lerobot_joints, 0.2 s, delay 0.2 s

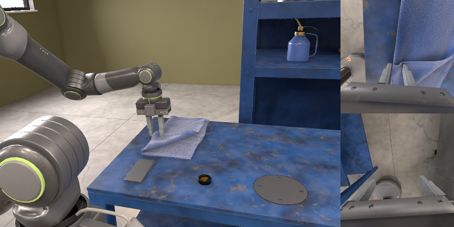R joints 48 11 68 13 -115 8, 641 -234 114, 0 0 -100, 0 -100 0, 110. L joints 15 43 87 42 -99 94, 486 476 27, 6 0 -100, 100 3 6, 27. Torso joints 835. Camera 830 -433 453, -29 89 -35, 96 29 -4
{"right_j1.pos": 48.3, "right_j2.pos": 11.2, "right_j3.pos": 67.7, "right_j4.pos": 13.4, "right_j5.pos": -114.7, "right_j6.pos": 8.1, "right_grip.pos": 100, "left_j1.pos": 14.9, "left_j2.pos": 42.9, "left_j3.pos": 87.3, "left_j4.pos": 42.4, "left_j5.pos": -98.8, "left_j6.pos": 93.7, "left_grip.pos": 24, "t1.pos": 835.3}

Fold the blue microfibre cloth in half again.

{"right_j1.pos": 48.2, "right_j2.pos": 11.2, "right_j3.pos": 68.0, "right_j4.pos": 13.4, "right_j5.pos": -114.9, "right_j6.pos": 8.2, "right_grip.pos": 100, "left_j1.pos": 17.1, "left_j2.pos": 42.1, "left_j3.pos": 84.8, "left_j4.pos": 41.6, "left_j5.pos": -102.3, "left_j6.pos": 92.6, "left_grip.pos": 24, "t1.pos": 835.3}
